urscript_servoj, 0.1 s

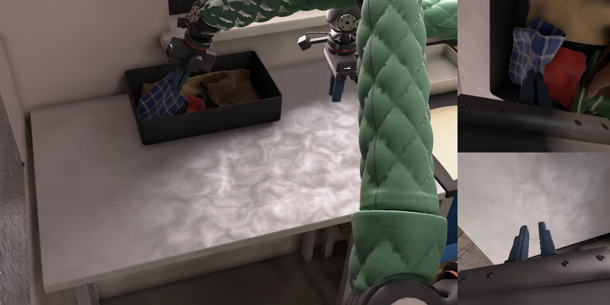R joints 105 12 -94 90 -76 89 -14, 747 167 142, 0 0 -100, 100 3 0, 18. L joints 128 -10 143 84 15 46 -17, 872 541 102, -1 42 -91, 15 -90 -41, 3. Torso joints 550. Camera -356 519 943, 75 -7 -66, -9 -100 0
servoj([1.8276, 0.2020, -1.6334, 1.5643, -1.3269, 1.5592, -0.2468]) # right
rq_move(214) # right
servoj([2.2319, -0.1705, 2.4881, 1.4661, 0.2554, 0.8070, -0.2960]) # left
rq_move(248) # left
set_torso([0.550])

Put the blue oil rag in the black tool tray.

servoj([2.2052, -0.2009, 2.4813, 1.4697, 0.2564, 0.7969, -0.2713]) # left
rq_move(252) # left
